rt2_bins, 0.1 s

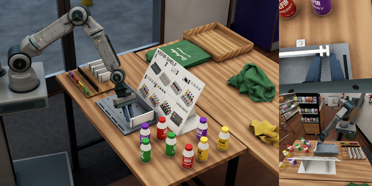R 558 -310 52, 15 -47 -87, -96 -29 -1, 15. Base. Camera 175 -2008 1438, 20 79 -58, 97 -25 0

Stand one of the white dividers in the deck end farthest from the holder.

0 128 128 125 128 128 128 255 128 128 128
